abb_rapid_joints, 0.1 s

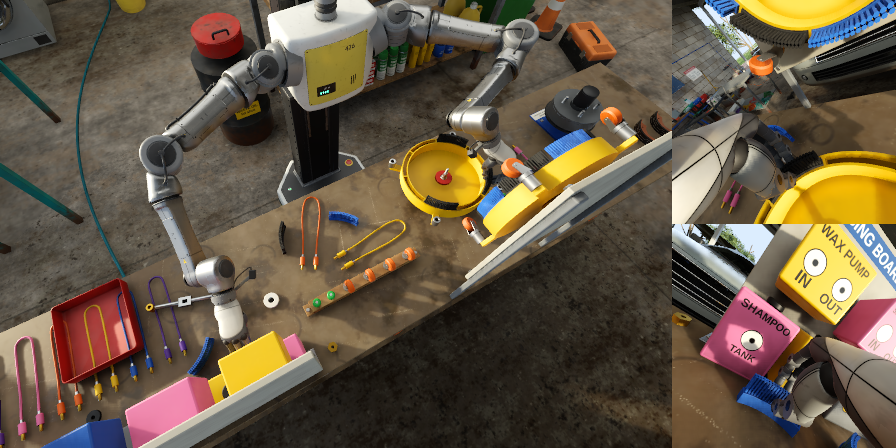R joints 49 82 -81 70 -41 -8 147, 732 -615 43, 45 -8 -89, 87 -17 45, 16, tips 16 34 134, 26 67 135, 7 66 135, -11 44 71. L joints 70 66 -75 122 48 -95 113, 642 295 120, 3 2 -100, -76 -65 -3, 9, tips 16 -37 134, 26 -62 135, 7 -61 135, -11 -47 60. Torso joints 684. Base. Camera 939 -448 1024, -39 21 -90, 48 88 0
T_ROB_R: MoveAbsJ [48.8,81.5,-81.0,69.8,-40.7,-8.5,146.9], vmax, fine, tool0;
T_ROB_R: g_MoveTo 16.3;
T_ROB_R: Set_thumb [15.8,34.0,134.2];
T_ROB_R: Set_index [26.0,67.2,135.1];
T_ROB_R: Set_middle [7.1,65.7,135.0];
T_ROB_R: Set_ring [-11.0,43.6,71.0];
T_ROB_L: MoveAbsJ [70.3,66.5,-75.4,122.3,48.5,-95.1,113.0], vmax, fine, tool0;
T_ROB_L: g_MoveTo 8.6;
T_ROB_L: Set_thumb [16.3,-36.9,134.1];
T_ROB_L: Set_index [26.0,-62.4,135.2];
T_ROB_L: Set_middle [7.0,-61.1,135.5];
T_ROB_L: Set_ring [-10.6,-46.7,60.4];
Set_torso [683.6];
Set_base [0.0,0.0,0.0];

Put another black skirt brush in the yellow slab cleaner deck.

T_ROB_R: g_MoveTo 8.6;
T_ROB_R: Set_thumb [16.8,38.0,134.2];
T_ROB_R: Set_index [26.0,63.2,135.1];
T_ROB_R: Set_middle [7.1,60.7,135.0];
T_ROB_R: Set_ring [-11.0,43.4,70.5];
T_ROB_L: MoveAbsJ [70.4,66.3,-75.6,122.3,48.0,-95.5,113.1], vmax, fine, tool0;
T_ROB_L: g_MoveTo 12.8;
T_ROB_L: Set_thumb [16.3,-33.9,134.1];
T_ROB_L: Set_index [26.0,-66.4,135.2];
T_ROB_L: Set_middle [6.9,-64.1,135.5];
T_ROB_L: Set_ring [-10.6,-46.8,60.4];
Set_base [0.1,0.0,0.0];
